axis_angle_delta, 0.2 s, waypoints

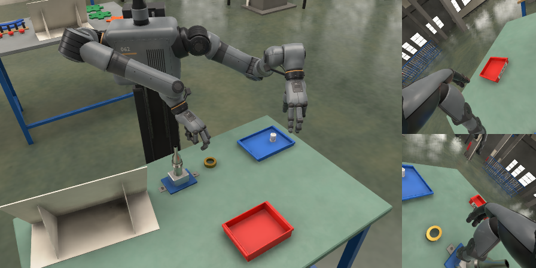R 403 192 160, 1 0 -100, 70 71 1, 62, tips 17 7 124, 27 86 124, 6 86 124, -13 41 66. L 462 519 283, 1 1 -100, -100 0 -1, 96, tips 17 13 122, 29 -106 123, 6 -107 125, -13 -40 67. Base. Camera 1374 169 960, -78 3 -62, 6 100 -3

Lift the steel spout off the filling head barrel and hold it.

right position: 4.1 -6.0 5.0; rotation: 0.01 -0.02 -1.00 2.2; gripper: 6.2; thumb: 0.0 0.0 0.0; index: 0.0 0.1 0.0; middle: 0.0 0.1 0.0; ring: 0.0 0.0 -0.1
left position: 0.0 0.0 0.0; rotation: -0.73 0.63 0.28 0.7; thumb: 0.0 0.0 0.0; ring: 0.0 0.0 0.0
base: 0.0 0.0 0.0
